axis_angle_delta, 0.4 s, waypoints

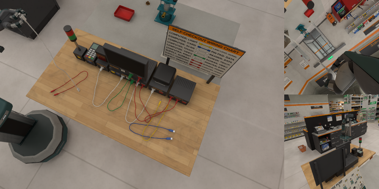R 440 560 1509, 92 36 13, -37 93 0, 5, tips 17 32 107, 18 58 108, 7 45 62. Base. Camera 1123 272 2088, -15 31 -94, 90 43 0

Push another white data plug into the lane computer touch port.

position: 0.0 0.0 0.0; gripper: 0.0; thumb: -0.1 0.5 -0.3; index: 0.2 -1.1 -0.7; middle: 0.0 0.0 0.0
base: 10.3 0.0 0.5
